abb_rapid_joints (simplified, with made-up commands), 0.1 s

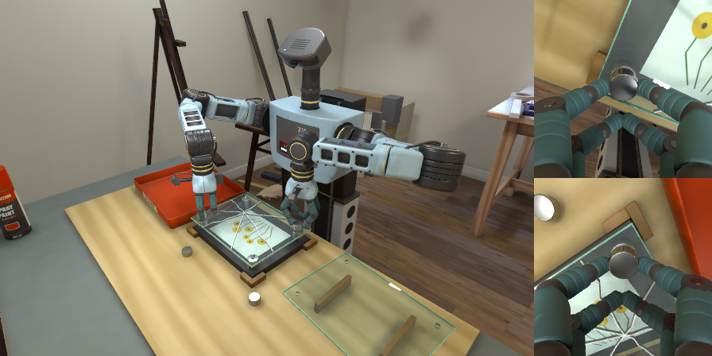R joints 109 15 -103 85 -71 84 9, 477 -11 84, 0 0 -100, -53 -85 0, 21, tips 19 -18 130, 19 19 131, -19 5 126, -19 -6 126. L joints 122 69 -107 142 -73 89 6, 309 205 85, 0 0 -100, 42 -91 0, 21, tips 19 19 130, 19 -19 131, -19 -6 126, -19 5 126. Torso joints 724. Base. Camera 871 707 613, -58 -67 -47, -74 67 -2
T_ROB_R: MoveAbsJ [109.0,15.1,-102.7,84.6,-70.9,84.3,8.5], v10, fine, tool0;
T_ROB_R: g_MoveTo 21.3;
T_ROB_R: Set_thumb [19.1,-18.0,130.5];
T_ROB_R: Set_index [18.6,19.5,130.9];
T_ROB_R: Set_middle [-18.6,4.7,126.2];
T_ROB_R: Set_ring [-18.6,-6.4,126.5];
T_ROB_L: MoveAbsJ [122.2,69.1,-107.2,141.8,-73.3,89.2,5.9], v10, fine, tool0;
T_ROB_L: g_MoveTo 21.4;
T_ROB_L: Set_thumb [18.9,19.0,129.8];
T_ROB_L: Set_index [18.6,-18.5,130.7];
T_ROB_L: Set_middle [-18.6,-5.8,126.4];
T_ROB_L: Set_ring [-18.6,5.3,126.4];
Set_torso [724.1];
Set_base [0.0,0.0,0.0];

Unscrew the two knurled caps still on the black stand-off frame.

T_ROB_R: MoveAbsJ [106.9,18.3,-99.7,87.5,-74.0,86.1,-28.7], v150, fine, tool0;
T_ROB_R: g_MoveTo 6.6;
T_ROB_R: Set_thumb [19.0,-0.5,123.2];
T_ROB_R: Set_index [18.6,-7.7,118.9];
T_ROB_R: Set_middle [-18.6,-6.8,120.2];
T_ROB_R: Set_ring [-18.6,6.0,119.7];
T_ROB_L: MoveAbsJ [123.8,65.4,-109.3,139.6,-72.7,87.3,45.0], v150, fine, tool0;
T_ROB_L: g_MoveTo 6.9;
T_ROB_L: Set_thumb [18.8,3.3,124.0];
T_ROB_L: Set_index [18.6,7.3,119.5];
T_ROB_L: Set_middle [-18.6,6.2,119.9];
T_ROB_L: Set_ring [-18.6,-6.0,120.0];
Set_base [0.1,0.0,0.0];
